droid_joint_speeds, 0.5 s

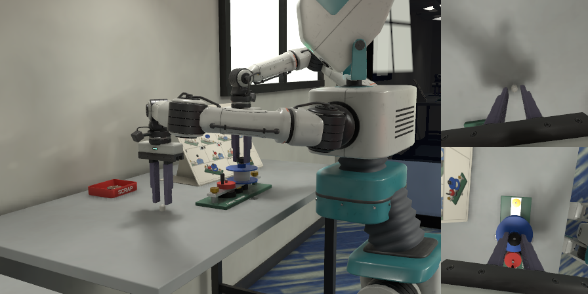R joints 127 9 -118 88 -51 74 154, 448 -19 117, 0 0 -100, -100 1 0, 30. L joints 99 44 -98 83 -84 89 -47, 533 269 35, 0 0 -100, 100 8 0, 32. Torso joints 289. Base. Camera -409 1271 394, 58 -80 -15, -81 -59 -2

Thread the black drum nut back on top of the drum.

[-0.02, 0.01, 0.03, 0.00, -0.03, 0.02, -0.14, 0.66, 0.00, 0.00, 0.00, 0.00, 0.00, 0.00, 0.00, 0.75, 0.000, 0.000, 0.000, 0.000]
